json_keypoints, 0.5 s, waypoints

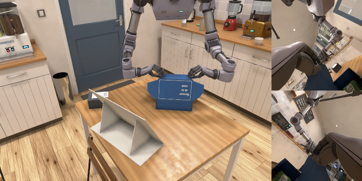R 358 -94 223, 20 83 -52, -10 54 83, 3, tips 16 38 124, 21 56 125, 5 55 125, -11 47 120, -29 52 109. L 381 91 224, 0 -86 -51, 22 50 -84, 2, tips 15 -36 124, 21 -54 125, 5 -53 125, -11 -46 120, -29 -50 109. Base. Camera 1537 -213 810, -86 -4 -51, -3 100 -4
{"right": {"points": [333.8, -194.1, 285.0, 359.3, -100.4, 213.6, 357.0, -88.1, 232.5], "thumb": [15.9, 37.8, 123.6], "index": [21.2, 55.9, 125.4], "middle": [5.0, 55.0, 124.9], "ring": [-10.8, 47.5, 120.0], "little": [-29.1, 51.9, 109.3]}, "left": {"points": [380.6, 193.5, 286.0, 383.6, 96.2, 214.9, 378.6, 85.0, 233.7], "thumb": [14.9, -36.4, 124.2], "index": [21.1, -54.2, 125.0], "middle": [5.0, -53.5, 124.9], "ring": [-10.7, -45.9, 119.7], "little": [-28.7, -50.2, 109.5]}, "base": [0.0, 0.0, 0.000]}

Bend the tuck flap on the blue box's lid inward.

{"right": {"points": [361.9, -195.7, 300.2, 358.2, -99.2, 228.2, 362.8, -88.8, 244.7], "thumb": [16.1, 67.9, 109.5], "index": [19.2, 36.4, 116.5], "middle": [5.0, 46.3, 121.1], "ring": [-10.8, 45.1, 119.1], "little": [-29.3, 51.8, 109.3]}, "left": {"points": [407.1, 187.8, 301.0, 381.5, 95.2, 228.4, 383.4, 84.0, 244.9], "thumb": [16.5, -69.2, 108.3], "index": [20.0, -37.6, 117.6], "middle": [5.0, -42.8, 119.5], "ring": [-10.7, -44.4, 119.2], "little": [-28.3, -50.2, 109.5]}, "base": [-0.1, -0.1, 0.000]}
